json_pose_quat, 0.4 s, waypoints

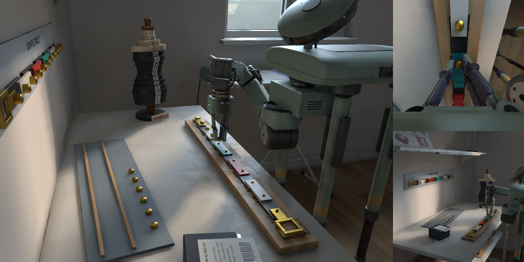R 425 -76 70, 0 0 -100, -100 0 0, 16. Base. Camera 809 947 514, -26 -89 -37, -96 27 2
{"arm": {"position": [0.425, -0.076, 0.070], "rotation": [0.001, 0.709, -0.705, 0.001], "gripper": 0.016}, "base": [0.000, 0.000, 0.000]}

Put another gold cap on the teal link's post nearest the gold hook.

{"arm": {"position": [0.425, -0.076, 0.066], "rotation": [0.001, 0.709, -0.705, 0.000], "gripper": 0.014}}
